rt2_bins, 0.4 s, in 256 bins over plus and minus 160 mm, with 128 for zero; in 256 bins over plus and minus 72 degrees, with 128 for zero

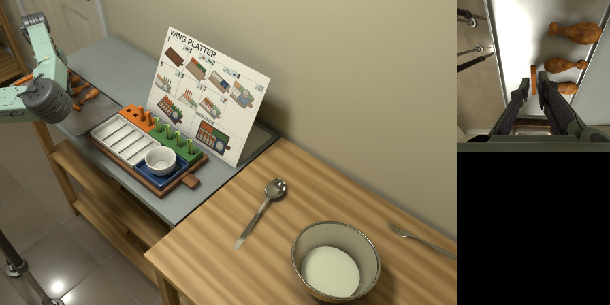R 540 -28 65, 0 -13 -99, 100 3 0, 16. Base. Camera 28 -1244 1035, 51 45 -74, 66 -75 0

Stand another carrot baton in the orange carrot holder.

0 127 131 128 126 128 130 221 128 128 128
